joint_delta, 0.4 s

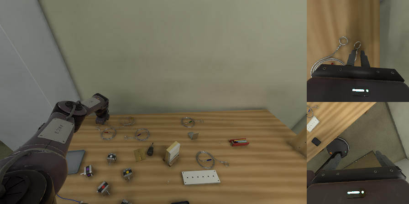R joints 162 0 111 93 61 71 172, 343 -520 1259, 0 0 -100, 0 -100 0, 110. L joints 72 49 -116 28 -44 10 15, 540 673 776, 18 32 -93, 91 31 28, 16. Torso joints 736. Base. Head 28 37. Camera 132 42 1461, 70 37 -61, 47 -88 0

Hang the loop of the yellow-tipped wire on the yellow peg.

R500500499500500500500500 L489488499476507512500500 B500500500
